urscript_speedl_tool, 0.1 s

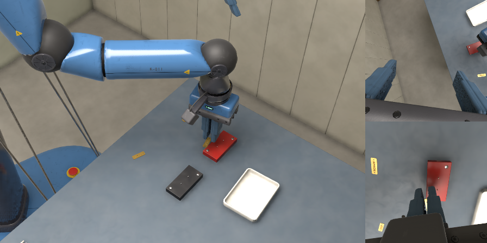R 68 885 743, -1 100 0, 90 1 -44, 9. L 156 628 896, 44 86 -25, -87 34 -36, 94. Camera 931, 0 75 66, 100 0 0

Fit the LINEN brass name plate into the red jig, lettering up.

speedl(in_tool([0.088, 0.083, 0.023, -0.07, -0.04, 0.62]), a=5) # right
rq_move(235) # right
speedl(in_tool([0.000, 0.000, 0.000, 0.00, 0.00, 0.00]), a=5) # left
rq_move(0) # left
